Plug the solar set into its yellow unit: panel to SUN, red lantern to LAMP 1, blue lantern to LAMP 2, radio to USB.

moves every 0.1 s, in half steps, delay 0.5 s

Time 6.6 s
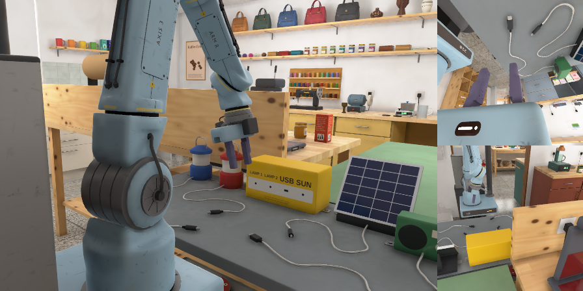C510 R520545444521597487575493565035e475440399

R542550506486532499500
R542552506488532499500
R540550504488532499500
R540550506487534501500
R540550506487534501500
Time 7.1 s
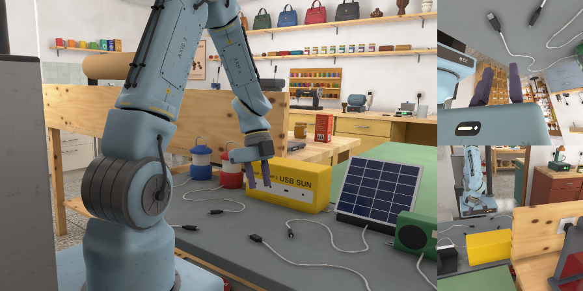C510 R532559446518594469592496539030e487448419

R538548505487530501500
R532540504489526501500
R524530504493520502500
R518520502495514503500
R508510502
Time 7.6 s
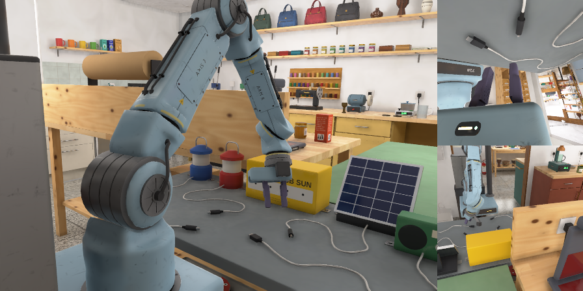C510 R543573447506589454600498509030e500462437

R504506501500502500500
hold
R500500500
hold
hold
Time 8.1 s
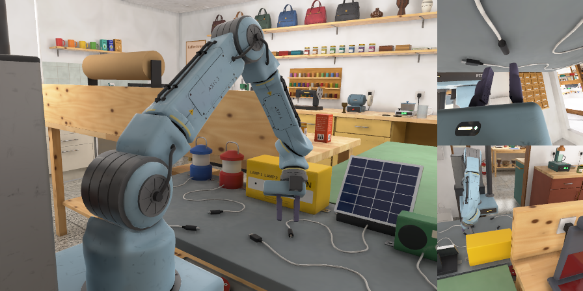C510 R550581448494585447599500490030e510475445

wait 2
R502508500
R502520499
R502530499
R500534498
R500528498
R499516498
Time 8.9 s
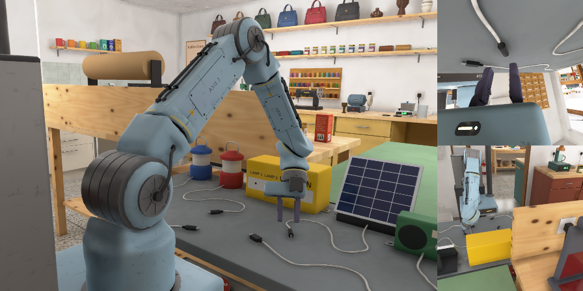C510 R550582448494585447599500489030e511476446

R498506500
hold
hold
R500500500500500500470
hold
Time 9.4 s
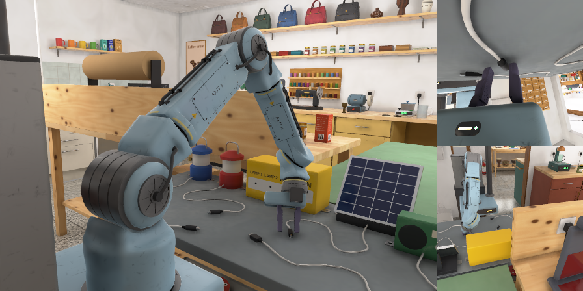C510 R550589448494585447599500489030e513481448

hold
hold
hold
hold
hold
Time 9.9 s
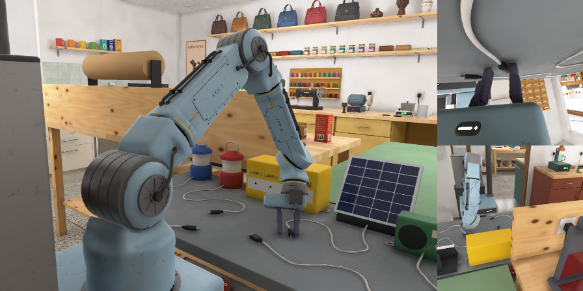C510 R550590448494585447599500489029e513481449

hold
R502488500500494500500
R502474500500486500500
R503466503500474500500
R502466507500466500500
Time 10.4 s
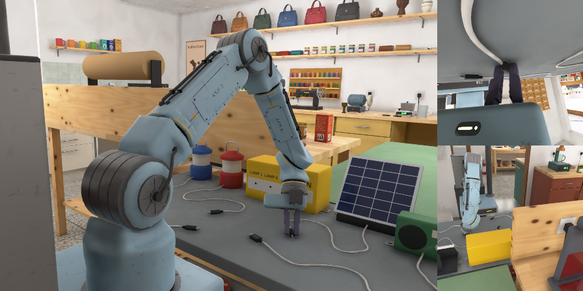C510 R550590448494585447599500489011e513481449

R504472509500464500500
R503478511500462500500
R505484514500462500500
R505486514500462498500
R503486513500462498500
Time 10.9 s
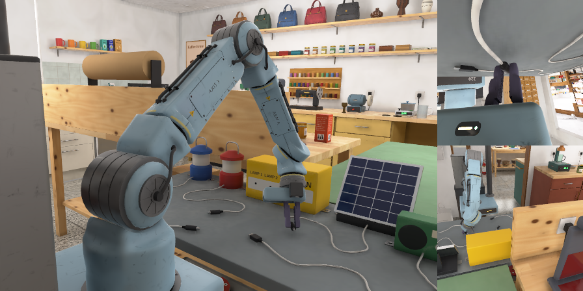C510 R551583449503585447600500507011e509476447

R503488513500462500500
R505488514500462500500
R504488516500462500500
R502488515500462500500
R502488515500462500500
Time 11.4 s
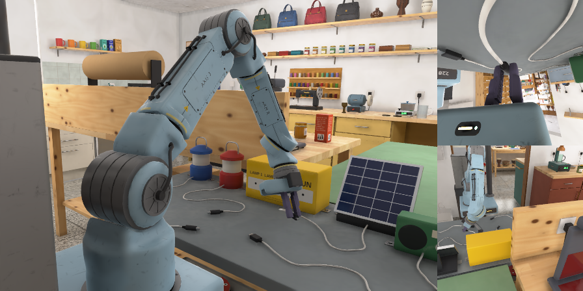C510 R552579452523585452591500542011e502471446

R502488515500462498500e489484487
R502490515500462500500e491484485
R504492516502462500500
R502494517502462500500
R500496516500462500500
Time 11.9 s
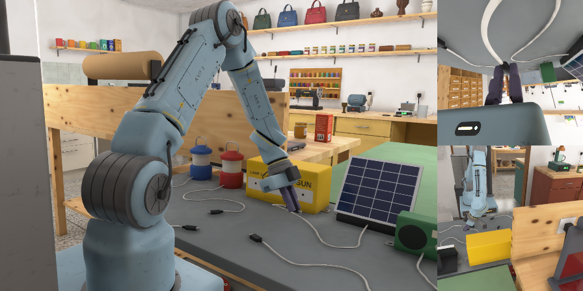C510 R553576456537585461572500569011e498467445

R502496517500462500500
R502498517500462500500
R502502515500462498500
R502504517500462498500
R500506516500462500500
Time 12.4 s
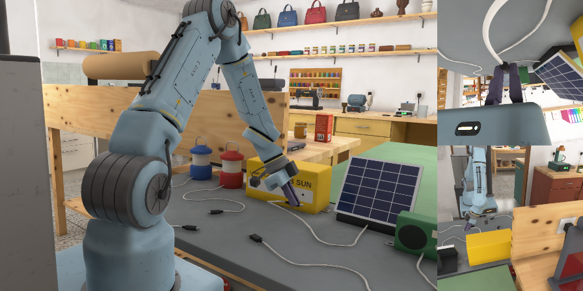C510 R553574460548585477543500590011e495463441

R500506516502464500500
R500506515502468500500e480506515
R499506514500472500500e492504508
R499504510500476500500
R500504508500478500500
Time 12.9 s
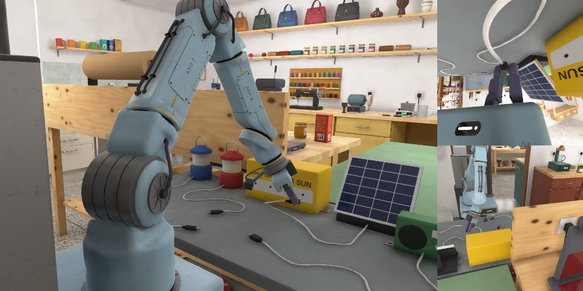C510 R554574465553585496508500600011e491462441

R500502508500480500500
R501504513500474500500
R500506516502466500500
R499506518502462500500
R498504518502460500500e567500449
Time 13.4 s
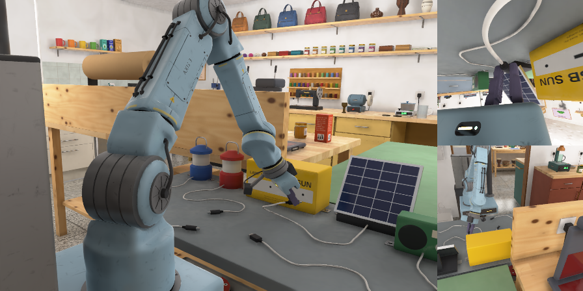C510 R553575468552585510480500598011e490463443

R499506520502460500500e571506446
R505506520502462500500e569512449
R508506525502464500500e560516459
R511508530500466500500e553520470
R514506526500474500500e537518483
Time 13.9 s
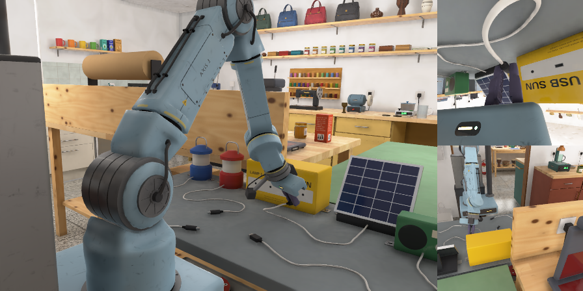C510 R553577472547585525453500588011e503461434

R514504520502486500500e522514493
R508502510502494499500e513508497
R505502505500498500500e509506496
R501500502
hold
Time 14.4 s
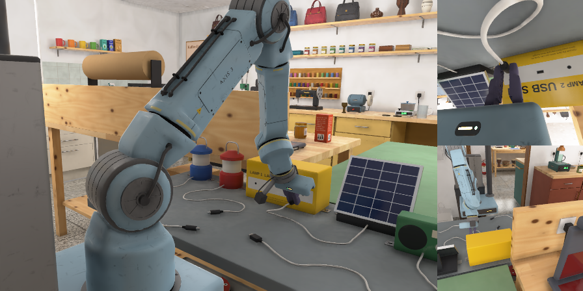C510 R556579479535585539425500566011e521466422

hold
hold
hold
R503498505
R506496510
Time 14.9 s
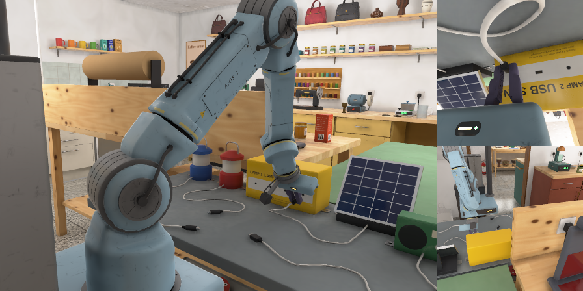C510 R557580481534585541423500564011e523467421

R511494515
R512494517
R513494516
R511496515
R511498513
R509500513
R510500511
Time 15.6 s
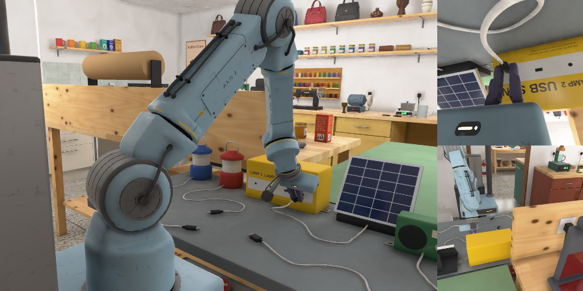C510 R559579484534585541423500564011e521467424

R511500513
R511500513
R511500513
R511500513
R506500508
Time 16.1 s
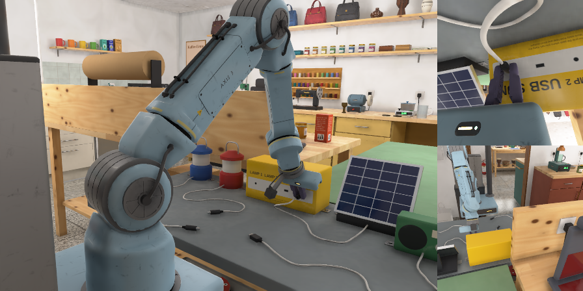C510 R561578487534585540423500564011e520468427

R503500503
R498500500
R499500498
hold
hold
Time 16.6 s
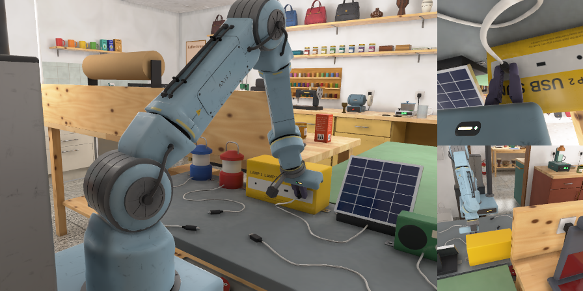C510 R562578488533585540424500564011e519468429

R499500498500500500515
hold
hold
hold
hold
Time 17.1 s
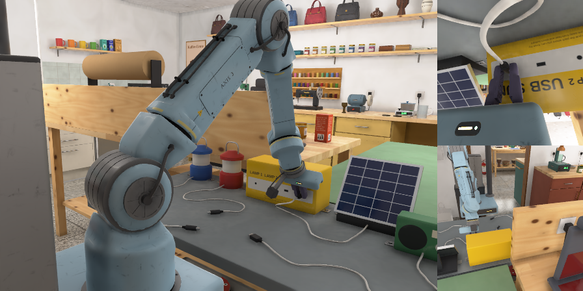C510 R562578488534585541423500564011e520468427

hold
R495492497
R490482491500498500500
R480470482500488500500
R471468476500476500500
R468476480500468500500
R466486489500464500500
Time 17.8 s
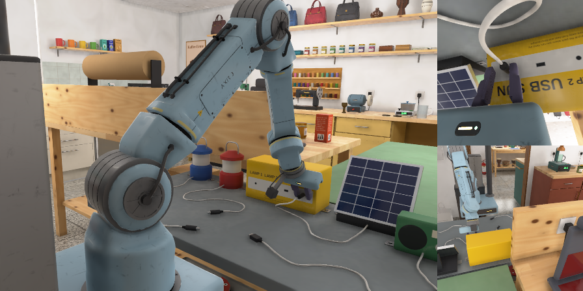C510 R562578488534585541423500564026e520467427

R468494498500462500500
R467494500500460500500
R467496500500462500500
R467498500500462502500
R467498500500462502500e512504485
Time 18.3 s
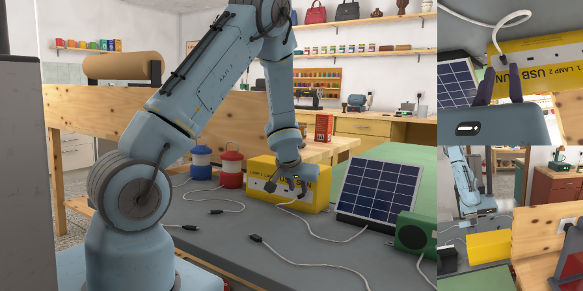C510 R555571483526585546413500549027e520462415

R467498500502462500500e506502491
R465498501502462500500e505502495
R468500502500462500500e507504498
R469502500500462500500e504504501
R467502500500462500500e498502508
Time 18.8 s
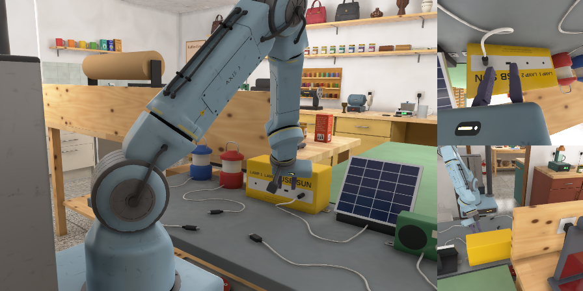C510 R546570483509585551402500517026e524463409

R467502500500462500500
R469504500500462500500
R468506498500462500500
R468506498500462500503e497504520
R468506498500462500500e495504521
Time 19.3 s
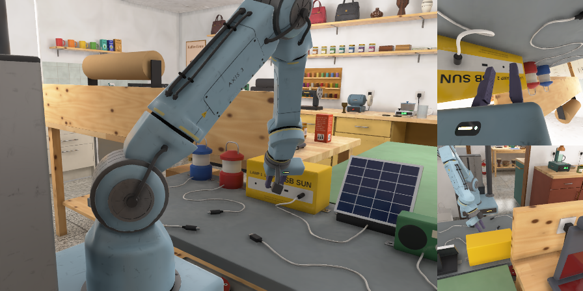C510 R536570483488585551403500478026e525463409

R467506500500460500500e499506520
R469508498500462500500e496506524
R469508498500462500500e493506527
R468508498500462500500e491508527
R470510497500462500500e488506530
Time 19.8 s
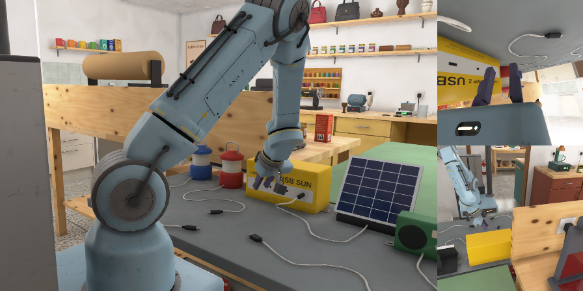C510 R529571482473585544415500448027e526464411

R470510497500462500500
R470510497498462500500
R468512496498462500500e485506535
R469512498500464498500e483506535
R469512498502462500500e479508536
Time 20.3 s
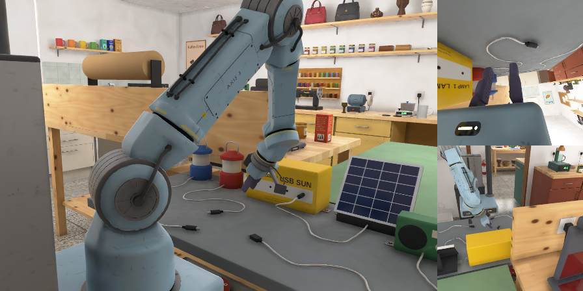C510 R519574482458586530443500418029e523466420

R472512495500462500500
R470514497500462500500
R472514497500462500500e478508538
R474514498500464500500e472506538
R474510498500468498500e473506532
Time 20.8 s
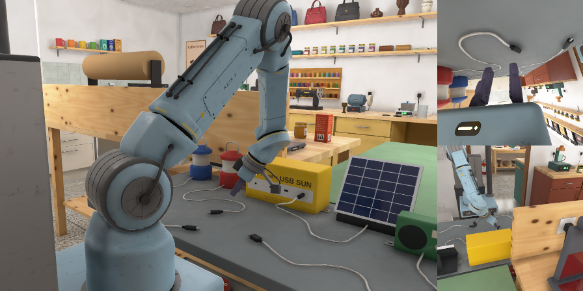C510 R511576481451586514472500404029e521468427

R480508497500474498500e480504524
R486506499500482500500e483504518
hold
R498502500500496500500
hold
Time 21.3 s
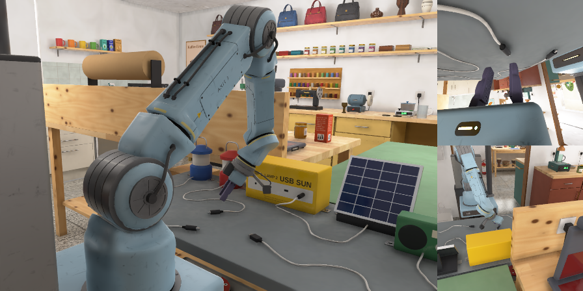C510 R504580480449586496507500400029e515470436

hold
hold
R498510500
R498522500e496512517
R498534501500498500500e493520527
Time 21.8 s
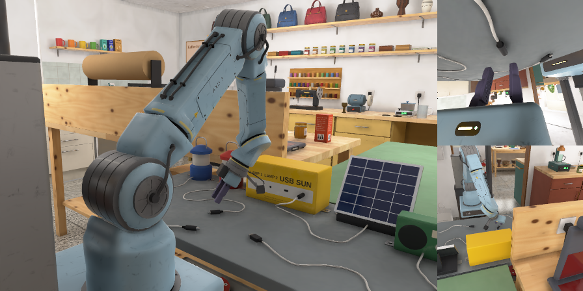C510 R501581480451586489522500402029e511471440

R495538503e499524527
R498532501500498500500
R500520500
R500510500
hold
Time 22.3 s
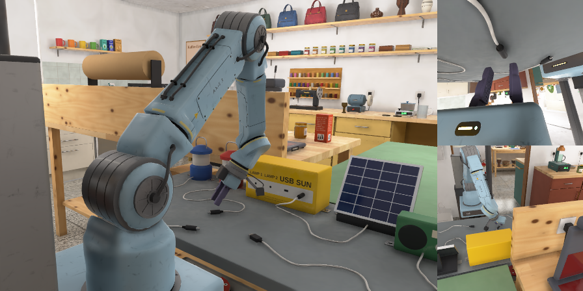C510 R500585480451586488523500403029e510474444

hold
R500502500500500500470
hold
hold
hold
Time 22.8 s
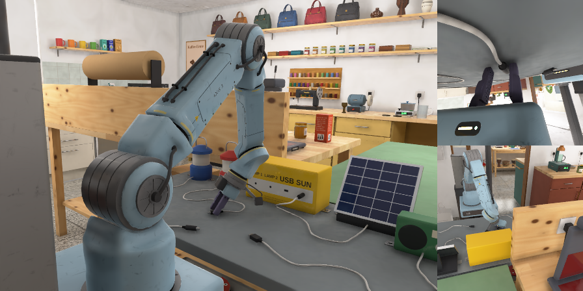C510 R500591480451586488524500403029e511477447

hold
hold
hold
hold
R500488502500506500500
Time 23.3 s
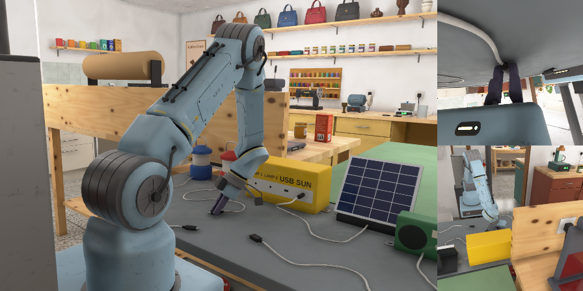C510 R500591480451586488524500403012e511477447

R500476502500514500500
R503466505500524500500
R506466510500532500500
R507472512500536500500
R509476515500538500500
R510480517500538500500
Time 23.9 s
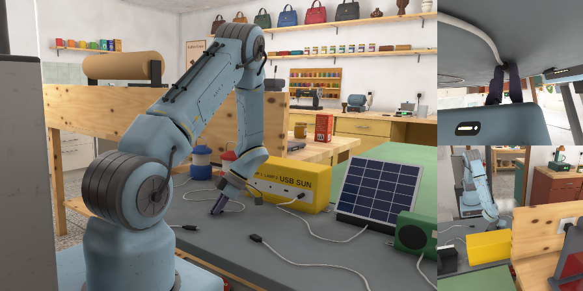C510 R500590480451586489522500403011e511476446

R511484515500538500500
R511488515498538500500
R513486516500538500500e502488482
R510486517500536500500e502488482
R513488516500536500500
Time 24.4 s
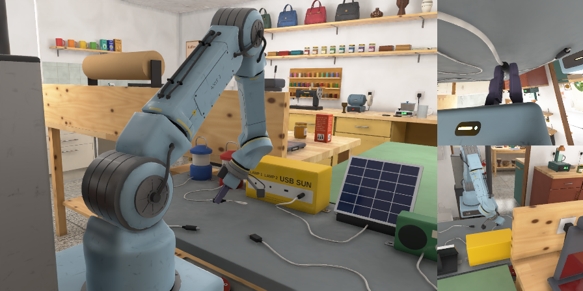C510 R501582483449586504493500400011e509470440

R513488516500538500500
R513486516500538500500
R511488515500538500500
R513488516500538500500
R515490514500538500500
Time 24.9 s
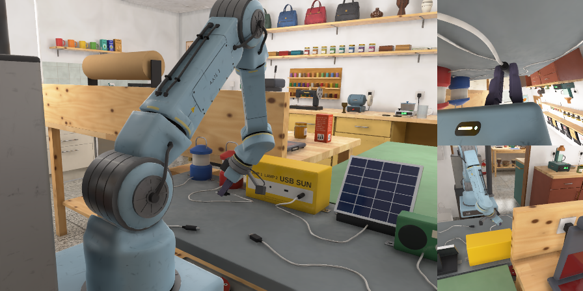C510 R504577488455586523455500411011e509465435

R513494514498538500500
R513496516498538500500
R513496516500536498500
R513498514500538498500
R514500512500538500500
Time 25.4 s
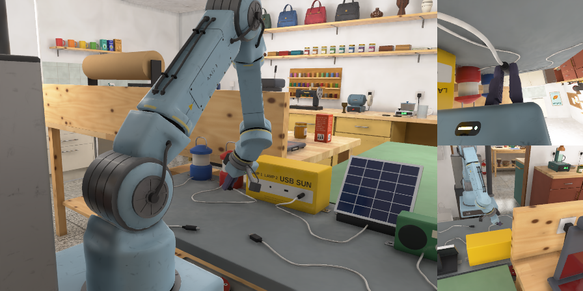C510 R508574492465586537427500432011e507462432

R513502514500538500500e507502496
R513504514500538500500e514504495
R514506512500534500500e513506497
R512506509498530500500e498504508
R510506509498530500500e467498525
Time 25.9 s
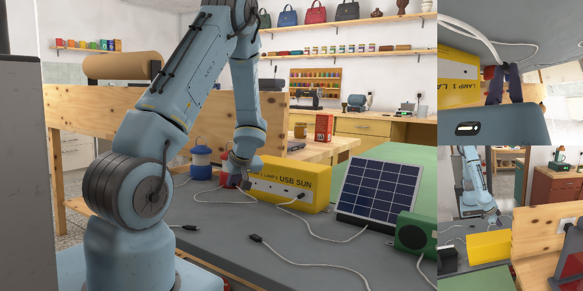C510 R511573496480586546409500459011e505461431

R510506511500532500500e443496537
R514506512500536500500e438500540
R515506512500538500500
R515506512499538498500
R514508512499538498500
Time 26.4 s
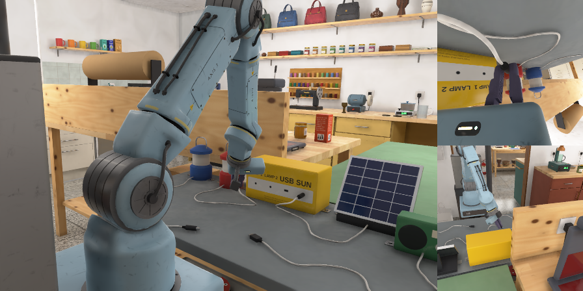C510 R515574499495586550400500491011e507461431

R515508512500538500500
R517508515500538500500
R520508518500538500500
R521508524498536500500
R523508524498530500500
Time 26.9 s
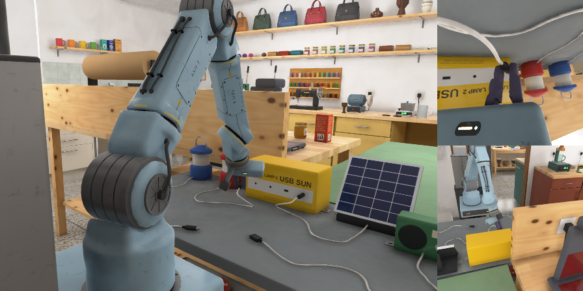C510 R518576502512586549403500525011e492462441

R519506521500518500500
R513502514500508498500
R507500506
R501500502500502500500
hold
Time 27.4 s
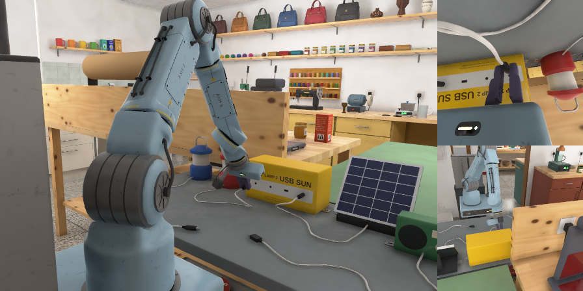C510 R523578507528586542417500557011e481466450

hold
hold
hold
hold
R503498505
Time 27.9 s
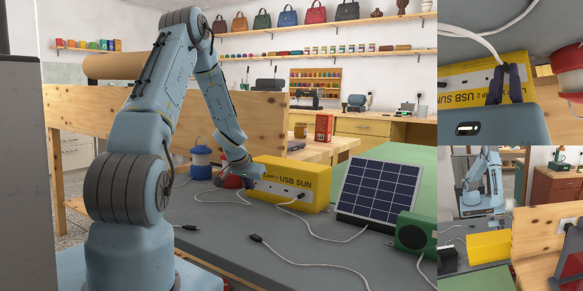C510 R526578510533586539423500564011e480469453

R505496512502500499500
R507496514
R508496517
R511498515
R510500511
R508500510
R509500513
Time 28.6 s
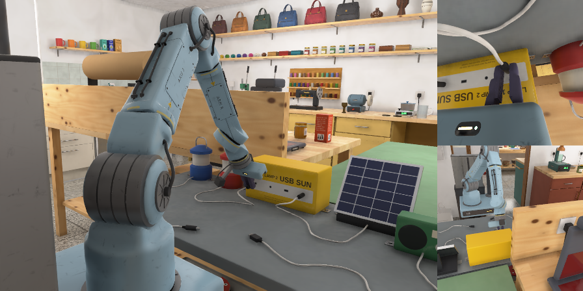C510 R527578511533586539423500564011e481469453

R509500515
R511500515
hold
hold
R500500502502498499500
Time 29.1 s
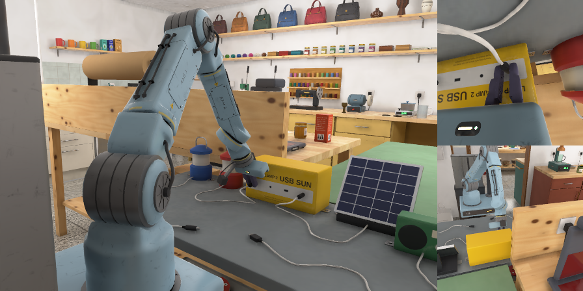C510 R529577514533586539424500565011e483470453

R496500499
R497500497
hold
hold
R497498497500500500516
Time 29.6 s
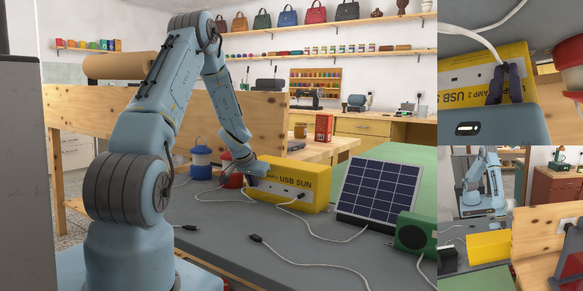C510 R530578515533586539424500565011e485470453

hold
hold
hold
hold
hold
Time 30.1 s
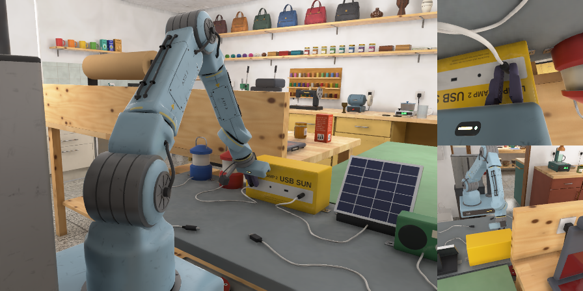C510 R530578515533585540423500564011e484470454

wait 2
R497494497
R490484491500502500500
R481472477500510500500
R472466464498518500500
R468472457498528500500
R467484452500534500500
